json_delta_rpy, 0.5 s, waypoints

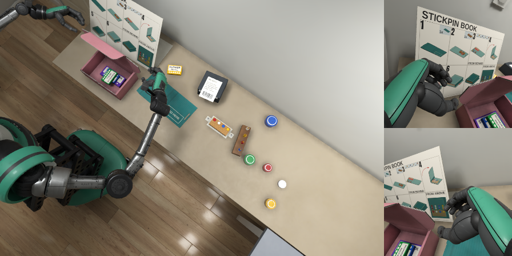R 627 -224 172, 0 84 -54, 100 0 1, 34, tips 15 22 124, 21 71 125, 4 72 126, -13 72 122, -28 74 109. L 627 202 171, 0 -84 -54, -100 0 -1, 35, tips 15 -22 124, 21 -72 125, 4 -71 125, -12 -72 122, -28 -74 109. Base. Camera 365 -671 1162, 18 13 -97, 60 -80 0

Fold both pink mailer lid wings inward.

{"right": {"position": {"x": -0.8, "y": 55.9, "z": -1.2}, "rotation": {"roll": -0.2, "pitch": 0.5, "yaw": -1.2}, "grip": 0.19, "thumb": {"thumb_x": -0.9, "thumb_y": 7.7, "thumb_z": 0.0}, "index": {"index_x": 0.0, "index_y": -8.4, "index_z": 0.0}, "middle": {"middle_x": 0.0, "middle_y": -9.6, "middle_z": 0.0}, "ring": {"ring_x": 0.0, "ring_y": -8.5, "ring_z": 0.0}, "little": {"little_x": -0.1, "little_y": -8.1, "little_z": 0.0}}, "left": {"position": {"x": -3.6, "y": -52.8, "z": -0.3}, "rotation": {"roll": 0.0, "pitch": 0.0, "yaw": 3.2}, "grip": 0.21, "thumb": {"thumb_x": -0.9, "thumb_y": -8.2, "thumb_z": 0.0}, "index": {"index_x": 0.0, "index_y": 6.6, "index_z": 0.0}, "middle": {"middle_x": 0.0, "middle_y": 8.0, "middle_z": 0.0}, "ring": {"ring_x": 0.0, "ring_y": 8.5, "ring_z": 0.0}, "little": {"little_x": 0.0, "little_y": 8.4, "little_z": 0.0}}, "base": {"forward": 0.1, "left": -0.1, "turn_left": 0.0}}
